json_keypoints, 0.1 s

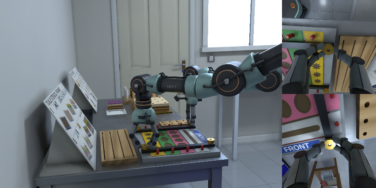R 608 -125 57, 0 0 -100, 49 -87 0, 19, tips 0 -18 145, 12 17 145, -12 18 146. L 669 220 57, 1 0 -100, 78 63 1, 19, tips 0 19 144, 12 -19 146, -12 -16 146. Base. Camera 170 1059 450, 51 -84 -20, -86 -51 -3
{"right": {"points": [607.7, -124.8, 176.8, 598.6, -107.7, 56.8, 617.6, -141.4, 56.7], "thumb": [0.0, -18.1, 144.6], "index": [11.5, 17.3, 145.5], "middle": [-11.5, 18.2, 145.9]}, "left": {"points": [668.2, 219.6, 176.9, 684.1, 232.2, 57.1, 653.7, 207.7, 56.8], "thumb": [0.0, 18.9, 144.2], "index": [11.5, -18.5, 145.8], "middle": [-11.5, -15.9, 145.8]}, "base": [0.0, 0.0, 0.000]}

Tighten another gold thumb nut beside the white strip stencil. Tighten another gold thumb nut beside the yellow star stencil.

{"right": {"points": [607.8, -124.5, 176.8, 602.3, -113.7, 56.9, 613.9, -134.5, 56.8], "thumb": [0.0, 12.4, 127.9], "index": [11.5, -5.8, 135.5], "middle": [-11.5, -6.7, 134.1]}, "left": {"points": [667.6, 220.5, 177.2, 677.9, 227.8, 57.3, 658.5, 213.7, 57.2], "thumb": [0.0, -9.8, 128.4], "index": [11.5, 6.7, 134.8], "middle": [-11.5, 7.7, 134.9]}, "base": [0.0, 0.1, 0.000]}
